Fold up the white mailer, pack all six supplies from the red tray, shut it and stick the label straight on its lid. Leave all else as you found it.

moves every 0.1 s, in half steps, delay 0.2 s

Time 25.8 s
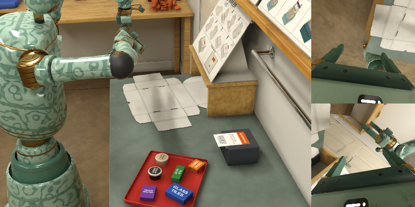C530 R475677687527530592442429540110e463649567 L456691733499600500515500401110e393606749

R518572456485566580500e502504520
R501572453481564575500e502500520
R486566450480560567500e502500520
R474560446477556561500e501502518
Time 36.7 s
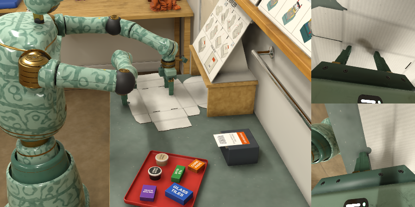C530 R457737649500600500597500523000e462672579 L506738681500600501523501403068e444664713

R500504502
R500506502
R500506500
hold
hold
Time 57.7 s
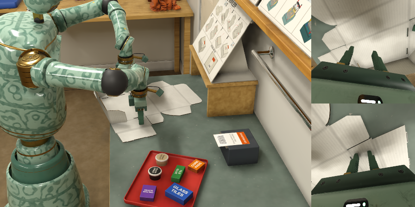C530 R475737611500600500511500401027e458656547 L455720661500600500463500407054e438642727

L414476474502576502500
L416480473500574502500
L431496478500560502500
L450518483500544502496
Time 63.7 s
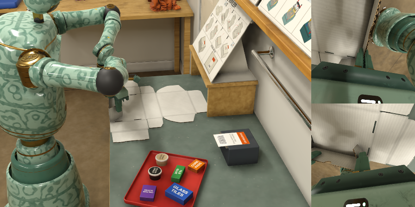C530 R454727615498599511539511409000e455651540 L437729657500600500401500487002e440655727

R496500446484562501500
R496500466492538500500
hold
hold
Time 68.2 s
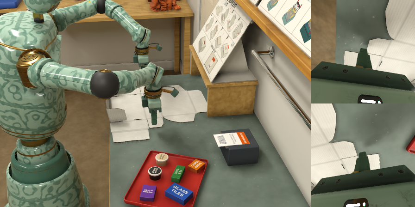C530 R489728593500600500512500401000e452652535 L476729699500600500512500401000e427648746

hold
R498504500 L500502498
R498524502 L500524498
R499546506 L500546498
R499548506 L500548498
R499538504 L499538496
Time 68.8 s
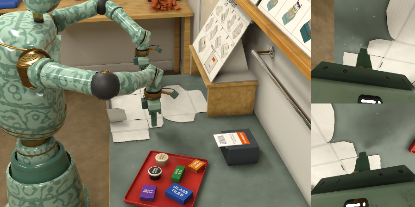C530 R488733593499600500513500401000e453654536 L476734699500600500513500401000e428651746

R498520509 L500520490
R496506513 L501504486
R495504517 L501504484
R495504517 L502504487
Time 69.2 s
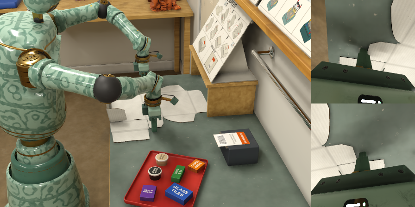C530 R488738594500600499513499401000e454657538 L476738697500600500512500401000e430654744

R497504515 L500504492
L501504494
hold
hold
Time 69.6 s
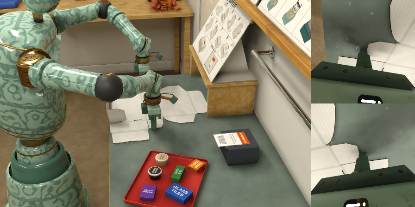C530 R488738596500600499513499401000e454657539 L476738696500600501512501401000e430654743

R500500508 L501500494
R500494508 L501494494
R498486511506500501500 L500486492494498499500
R496474511510500500500 L500474490489500498500
R494466513512500500500 L499466484487500498500
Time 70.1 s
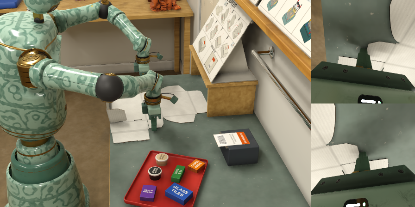C530 R488737596499600500512500401000e454656539 L477738696500600500513500401000e430653744

R497464517513500502500 L501464482489500498500
R498464521511498502500 L502466479489500498500
R495474519508500500500 L503474481
R499518494 L499518504
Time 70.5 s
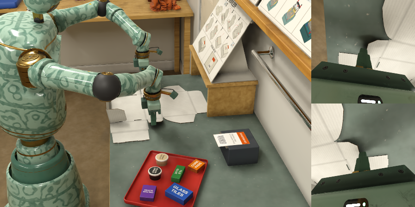C530 R488730598499600506513507401000e453654537 L477730694501600494513494401000e428651746

R503560471504500501500 L495558527496500499500
R503550481511500502500 L497550519487500498500
R500514502519500503500 L502516500479500498500
R498488511525500501500 L500490490477500496500
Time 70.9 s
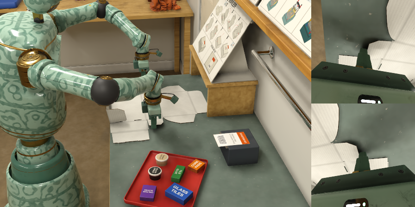C530 R488737596498599511512511401000e451659534 L477738696501599489513489401000e426656748

R498482509527500501500 L498482490475500497500
R497480507525500503500 L500480492475500497500
R498478511525500503500 L500478490475500497500
R497472519527500503500 L501472482473500495500
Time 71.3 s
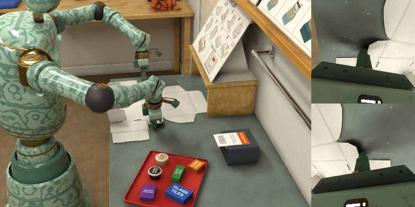C530 R488734598496596529512529405000e447661528 L477735694503596471512471405000e421659753

R495466527525500503500 L503466471475500497500
R491470540e508492509 L504470458486500499500
R492476552e521484525 L506478448498500500500
R491488559492500500500 L505488442508500500500
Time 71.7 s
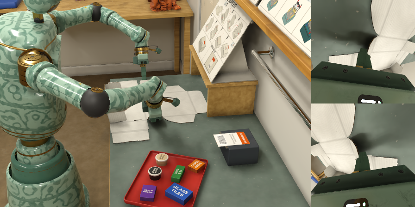C530 R487728604494590544511544411000e446662526 L478728689506590456512455411000e419661755

R489498561486498499500 L505496440516500501500
R491506559486498499500 L505506440514500501500
R490512557489500498500 L508512444511500502500
R492522552491500498500 L506522448509500502500
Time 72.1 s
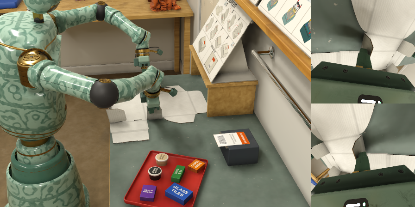C530 R485727616495593536512537408000e453659537 L479728676505593464512463408000e428657746

R491528549492500500500 L505530452508500500500
R493532538 L503532461
R495530527 L501530473e516510475
R497522515 L501522486
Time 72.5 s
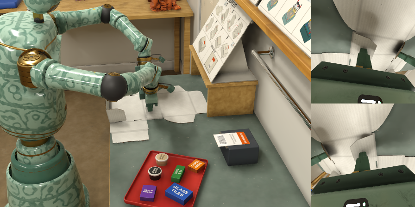C530 R484733626495595531512531406000e458660547 L480734666504595469512469406000e435659736

R498514509 L500514492
L499510496500500500500
hold
hold
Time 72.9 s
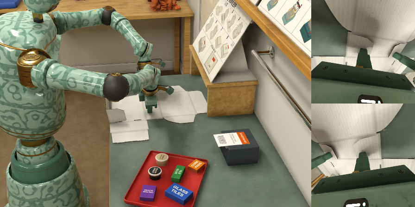C530 R484736628496595530512531406000e459662549 L481736664504595470512469406000e436659734

R500484488496500499500 L496486511502500502500
R503458471492500500510 L495462527509500502510
R506426458486500499508 L493430540514500501507
R500412457481500497521 L494412542519500503520
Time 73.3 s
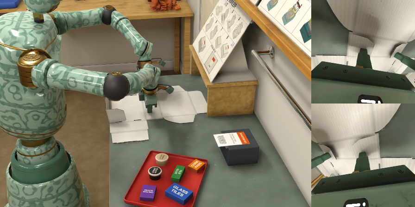C530 R485732625496596527512528405006e458659548 L481733667503596473513472405000e435656736

R479428475478500492500 L503416540523500504500
R459458498477500488535 L517434535527500505523
R437500522479502486500 L529464525527500505500
R425532536483502485516 L532490516523500504500
